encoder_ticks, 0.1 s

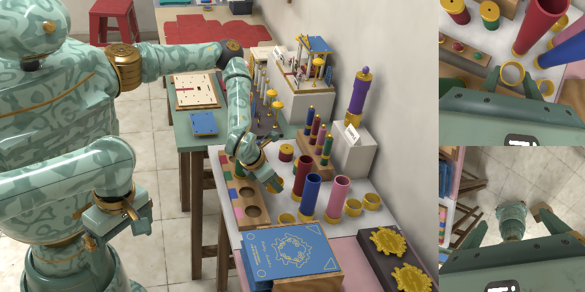R joints 122 29 -101 107 -102 103 -137, 434 -96 284, 0 0 -100, 0 -100 0, 110. L joints 91 70 -112 117 71 -97 -29, 446 448 74, 29 49 -82, 88 -48 2, 47. Torso joints 316. Base. Camera 885 -413 941, -47 63 -61, 78 62 4
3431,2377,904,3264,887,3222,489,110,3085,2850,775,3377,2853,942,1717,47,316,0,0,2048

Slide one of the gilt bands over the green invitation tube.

3431,2377,904,3265,887,3222,489,110,3159,2914,821,3439,3010,841,1726,40,316,0,0,2048
